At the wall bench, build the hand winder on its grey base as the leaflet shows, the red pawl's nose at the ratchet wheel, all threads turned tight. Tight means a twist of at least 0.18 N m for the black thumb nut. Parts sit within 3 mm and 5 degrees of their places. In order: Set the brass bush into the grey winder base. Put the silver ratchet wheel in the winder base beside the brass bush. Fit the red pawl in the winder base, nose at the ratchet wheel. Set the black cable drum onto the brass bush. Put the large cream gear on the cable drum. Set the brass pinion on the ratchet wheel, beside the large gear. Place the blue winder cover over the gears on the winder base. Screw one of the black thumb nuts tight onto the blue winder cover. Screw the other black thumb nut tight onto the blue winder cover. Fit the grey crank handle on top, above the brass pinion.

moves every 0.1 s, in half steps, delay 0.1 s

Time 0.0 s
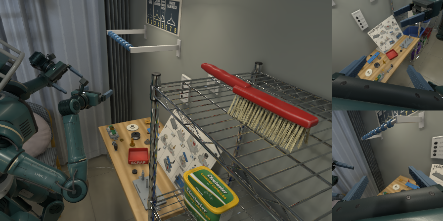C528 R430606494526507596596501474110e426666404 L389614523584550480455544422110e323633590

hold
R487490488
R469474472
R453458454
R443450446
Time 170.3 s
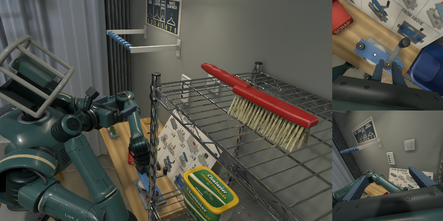C528 R467586424547507588588501453110e477641348 L495685437523594526573501432022e459621494

L504510498500498500500
hold
hold
L497502497
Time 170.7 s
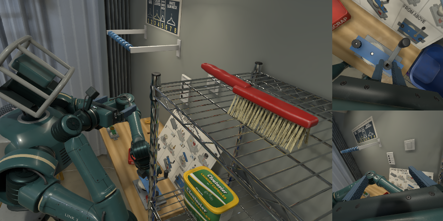C528 R467586424547507588588501453110e477641348 L495686436522594526574501432022e459622493

L497506497
L497508497
L499510498
L500512500
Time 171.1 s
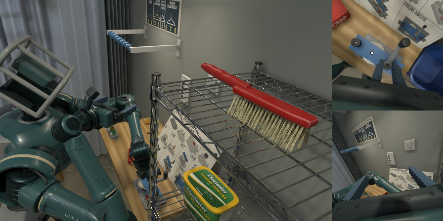C528 R467586424547507588588501453110e477641348 L494687436522594526574501432022e459623493

L500512500
L500508500
hold
hold
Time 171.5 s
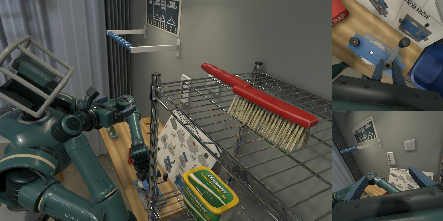C528 R467586424547507588588501453110e477641348 L494689436522594526574501432022e459624493

hold
L501504502
L500510500
L500508500
L500504500
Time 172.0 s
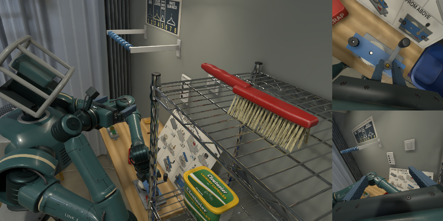C528 R467586425547507588588501453110e477641348 L495690436523594526574501432022e459624493

L500504500
hold
L500504500498500501510
hold
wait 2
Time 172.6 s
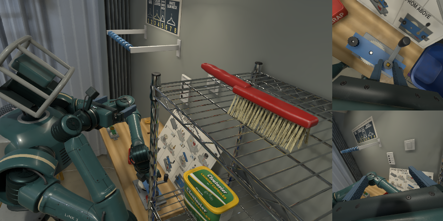C528 R467586424547507588588501453110e477641348 L495691436522594526574501432032e459625493

L500496500
L500470500
L495442498
L473430487
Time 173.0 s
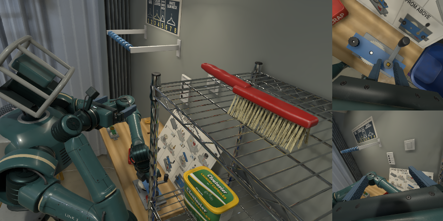C528 R467586424547507588588501453110e477641348 L495686436522594526574501432032e459621493

L451434475
L444448469
L450464473
L471482486
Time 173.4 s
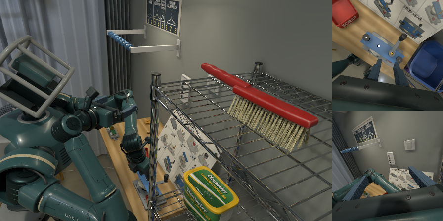C528 R467586424547507588588501453110e477641348 L485674431523594526574501432032e458615491

L490494496
hold
hold
hold
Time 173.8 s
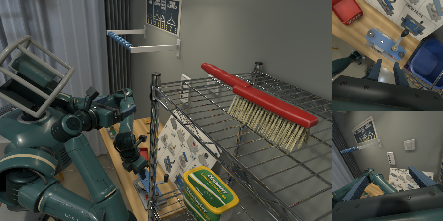C528 R467586425547507588588501453110e477641348 L482672430523594526574501432032e458614491

hold
hold
hold
hold
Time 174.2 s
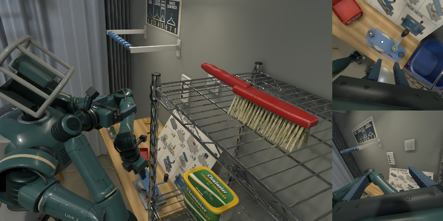C528 R467586424547507588588501453110e477641348 L482672430523594526574501432032e458614491

hold
hold
hold
hold
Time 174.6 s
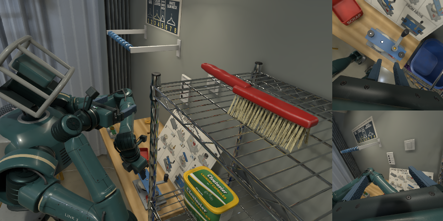C528 R467586424547507588588501453110e477641348 L482672430523594526574501432032e458614491

done
